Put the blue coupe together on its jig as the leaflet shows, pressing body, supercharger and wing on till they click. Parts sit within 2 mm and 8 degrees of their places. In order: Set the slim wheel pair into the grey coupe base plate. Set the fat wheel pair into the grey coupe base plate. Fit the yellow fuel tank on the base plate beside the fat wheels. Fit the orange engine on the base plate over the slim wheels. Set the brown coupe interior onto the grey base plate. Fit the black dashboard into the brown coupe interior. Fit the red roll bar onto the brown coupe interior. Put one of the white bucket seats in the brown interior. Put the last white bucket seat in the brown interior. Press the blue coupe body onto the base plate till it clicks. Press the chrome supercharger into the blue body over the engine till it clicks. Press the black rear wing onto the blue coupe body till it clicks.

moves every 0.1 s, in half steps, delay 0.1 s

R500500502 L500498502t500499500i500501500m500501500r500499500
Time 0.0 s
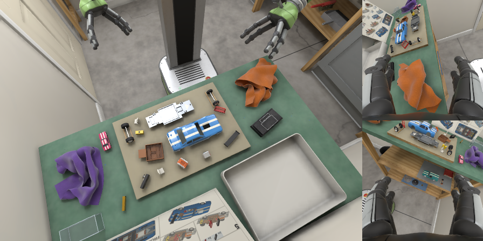C570 R432632380544562435431478431126t518426647i518574647m482574647r482426647e477605443 L569632366435557450470542586126t518574647i518426647m482426647r482574647e571621459

R502498491t500503501i500495502m500495502r500505502 Lt500497501i500505502m500505502r500495502
R505494475502498500500t500513504i500481505m500481505r500519505 Lt500487504i500519505m500519505r500481505
R511492453504496497500t500504500i500496500m500496500r500504500 Lt500496500i500504500m500504500r500496500
R519490431505494497500t500500499i500501499m500501499r500499499 Lt500487503i500520504m500520504r500480504
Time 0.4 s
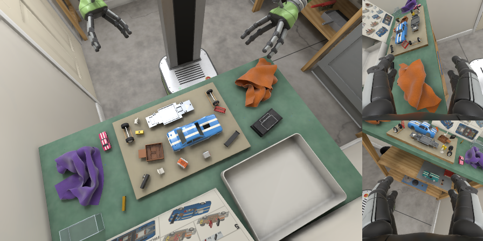C570 R433632376545563436431479430114t518434649i518563650m482563650r482437650e476606443 L569632366435557450470542586114t518566649i518436650m482436650r482564650e571621459

R526488417507494496500t500510501i500485502m500485502r500515502 Lt500505498i500493497m500493497r500507497
R534488414507494495500t500499499i500503498m500503498r500497498 Lt500501498i500496498m500496498r500504498
R540488415505496495500t500502498i500502497m500502497r500498497 Lt500491500i500513500m500513500r500487500
R547488417505496497500t500499497i500506496m500506496r500494496 Lt500499499i500496498m500496498r500504498
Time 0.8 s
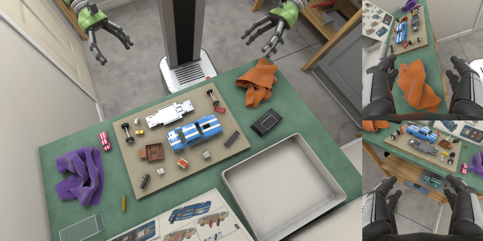C570 R439630358551565443434486426108t518436648i518561649m482561649r482439649e468607440 L569632365435557450470542586113t518565648i518436649m482436649r482564649e571621459

R553490420505494497500t500504499i500500498m500500498r500500498 Lt500498499i500498498m500498498r500502498
R558492425505494495500t500503500i500497500m500497500r500503500 Lt500499498i500496498m500496498r500504498
R564494430505496495500t500516501i500478502m500478502r500522502 Lt500483500i500521501m500521501r500479501
R570496433505496497500t500502500i500497500m500497500r500503500e491508463 Lt500497499i500501499m500501499r500499499e500498500
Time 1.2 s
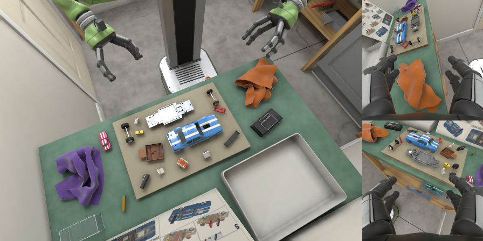C570 R452628340555566449438492422106t518440647i518562647m482562647r482438647e462607433 L569632365435557450470542586103t518559647i518440648m482440648r482560648e571621459

R573496436504496497500t500500499i500498499m500498499r500502499 Lt500500499i500500498m500500498r500500498
R576498442504496497500t500496499i500503498m500503498r500497498 Lt500499500i500502499m500502499r500498499
R577498446505496497500t500501500i500498499m500498499r500502499 Lt500483500i500526499m500526499r500474499
R573498449505496495500t500505500i500497500m500497500r500503500 Lt500499500i500502500m500502500r500498500
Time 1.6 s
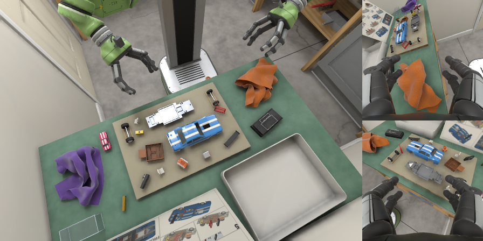C570 R470628325559567455441497419095t518443646i518554646m482554646r482446646e461607422 L569632365435557450470542586079t518548647i518453648m482453648r482547648e571621459

R561498457503496495500t500508501i500492501m500492501r500508501 Lt500496499i500506499m500506499r500494499
R545498469t500518500i500475499m500475499r500525499 Lt500505499i500490499m500490499r500510499
R527498482500498500500t500501500i500498500m500498500r500502500 Lt500502500
R511500496t500503500i500495500m500495500r500505500
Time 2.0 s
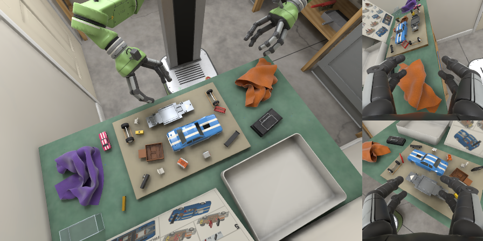C570 R480628318561567457443500418067t518456647i518539647m482539647r482461647e462607417 L569632365435557450470542586078t518548646i518454647m482454647r482546647e571621459

Rt500494500i500511500m500511500r500489500
hold
hold
hold
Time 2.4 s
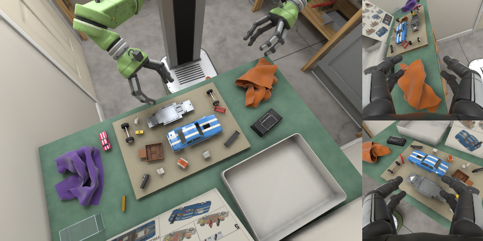C570 R481628317561567458443500418081t518451647i518548647m482548647r482452647e462606416 L569632366435557450470542586084t518550647i518450647m482450647r482550647e571621459

hold
R499496504i500501500m500501500r500499500
L499498504
hold
hold
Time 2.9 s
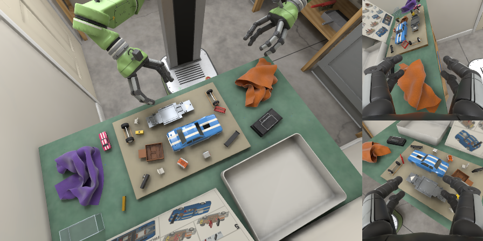C570 R480628318561567458443500418083t518451647i518550647m482550647r482450647e462606416 L569632366435557450470542586084t518550647i518450647m482450647r482550647e571621459

hold
B500499500
B502495501
B506487502
B510477502
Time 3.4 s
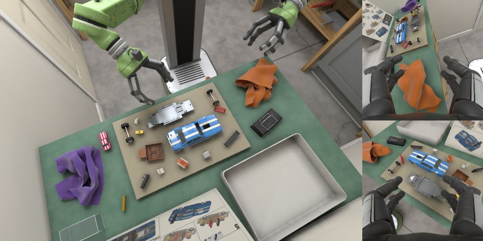C570 R480628317561567458443500418083t518451647i518550647m482550647r482450647e461606415 L569632366435557450470542586084t518550647i518450647m482450647r482550647e570621459

B513468503
L491500494 B516460504
B519454505
B521448506
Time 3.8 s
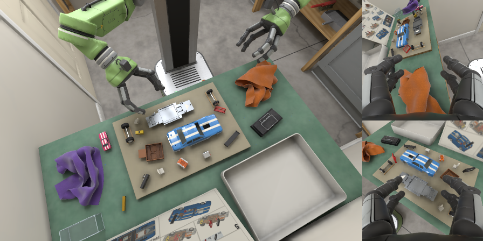C570 R471628308561567458444500417083t518451647i518550647m482550647r482450647e451606405 L559632357435557449469542585084t518550647i518450647m482450647r482550647e560621450

B523444507
B524441507
B525439506
B525438507
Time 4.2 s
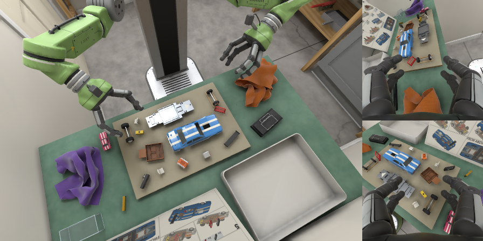C570 R455628289562567459445500416083t518451647i518550647m482550647r482450647e434606387 L542632340436557448467542585084t518550647i518450647m482450647r482550647e542621433

R498500500 B525440507
B524443506
B522446506
B519452506
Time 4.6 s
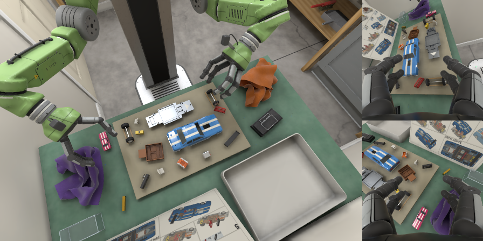C570 R437628269563567461447500415083t518451647i518550647m482550647r482450647e415606366 L524632321438557447466542584084t518550647i518450647m482450647r482550647e521621415

B517458505
B514465503
B511473503
B507482502
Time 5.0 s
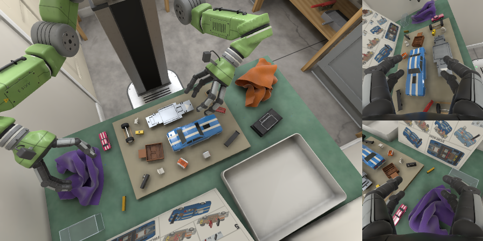C570 R425628254564567462448500414083t518451647i518550647m482550647r482450647e401606352 L511632308438557446465542584084t518550647i518450647m482450647r482550647e507621402

B504492501
hold
hold
hold
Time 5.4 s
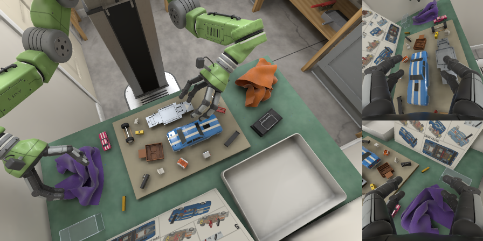C570 R423628251564567462449500414083t518451647i518550647m482550647r482450647e398606348 L508632305439557445464542584084t518550647i518450647m482450647r482550647e504621398

hold
hold
E504500
E524501
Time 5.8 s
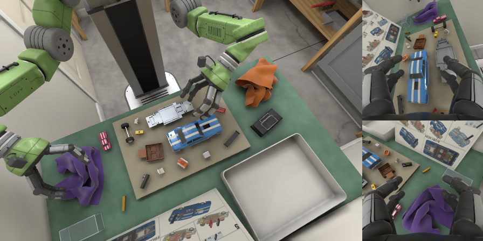C570 R423628251564567462449500414083t518451647i518550647m482550647r482450647e398606348 L508632305438557445464542584084t518550647i518450647m482450647r482550647e504621398

E554503
E584505
E600506
E595506
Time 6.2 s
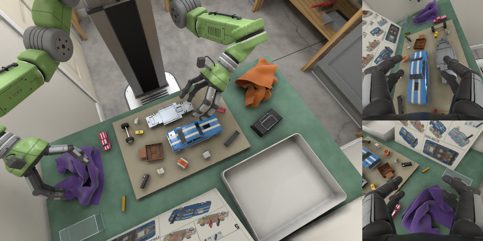C570 R423628251564567462449500414083t518451647i518550647m482550647r482450647e398606348 L508632305438557445464542584084t518550647i518450647m482450647r482550647e504621398

E569504
hold
hold
hold
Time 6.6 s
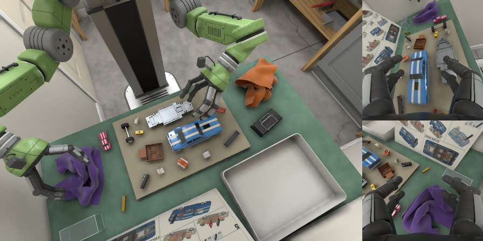C570 R423628251564567462449500414083t518451647i518550647m482550647r482450647e398606348 L508632305438557445464542584084t518550647i518450647m482450647r482550647e504621398

hold
hold
hold
L502500505t500498500i500501500m500501500r500499500
L513504514507500503500i500502500m500502500r500498500
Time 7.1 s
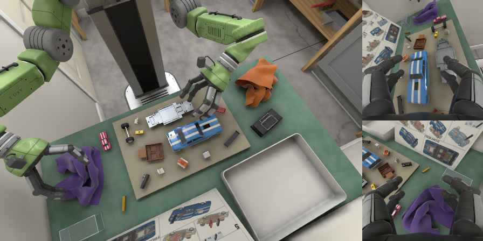C570 R423628251564567462449500414083t518451647i518550647m482550647r482450647e398606348 L508632305438557445464542584084t518550647i518450647m482450647r482550647e504621398

L527510527514502508500t500496500i500503500m500503500r500497500
L546516544522504514500t500499500i500501500m500501500r500499500
L562524557531506518500t500491500i500514500m500514500r500486500
L567526562535506520500t500501500i500502500m500502500r500498500
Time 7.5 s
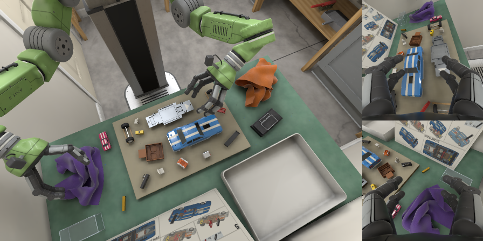C570 R423628251564567462449500414083t518451647i518550647m482550647r482450647e398606348 L514634311434558452463531588079t518547647i518452647m482452647r482548647e507619397

L565526561533506519500t500498500i500503500m500503500r500497500
L553522549527504514500t500499500
L533518534518504508500
L514510517511502505500t500499500
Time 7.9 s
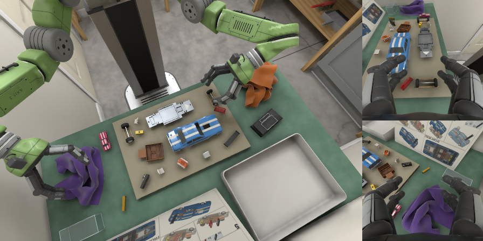C570 R423628251564567462449500414083t518451647i518550647m482550647r482450647e398606348 L527640323425557468464505593070t518544647i518457647m482457647r482543647e516610393

L503502508
hold
hold
hold
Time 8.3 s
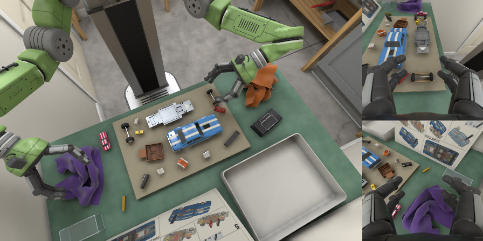C570 R423628251564567462449500414083t518451647i518550647m482550647r482450647e398606348 L529641325423557471464500593069t518543647i518457647m482457647r482543647e517605393

L499510502500496500500e496506505
L497522503500492500500e492514509
L497532503498492499500
L499536502
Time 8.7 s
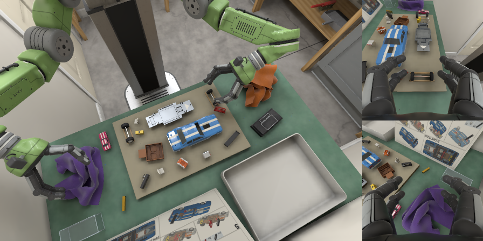C570 R423628251564567462449500414083t518451647i518550647m482550647r482450647e398607348 L529645325424557468461500592069t518543647i518457647m482457647r482543647e516607394

L499534502500498500500
L499530502
L499516502
L499504502
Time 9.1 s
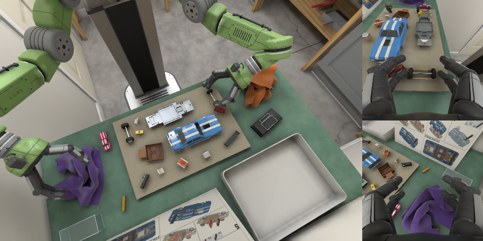C570 R423628251564567462449500414083t518451647i518550647m482550647r482450647e398607348 L529652325425557467460500592069t518543647i518457647m482457647r482543647e516612394

hold
Lt500497500i500503500m500503500r500497500
Lt500495500i500505500m500505500r500495500
Li500505500m500505500r500495500
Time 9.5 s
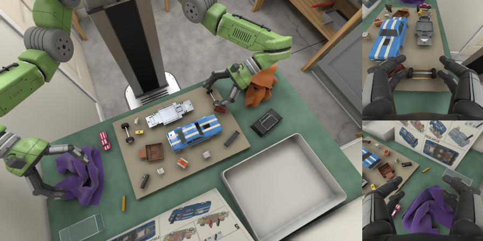C570 R423628251564567462449500414083t518451647i518550647m482550647r482450647e398607348 L529652325425557467460500592066t518541647i518459647m482459647r482541647e516612394

Lt500496499i500507499m500507499r500493499
Lt500484496i500523495m500523495r500477495
Lt500475493i500535489m500536489r500464489
Lt500503501i500495501m500501500r500499500
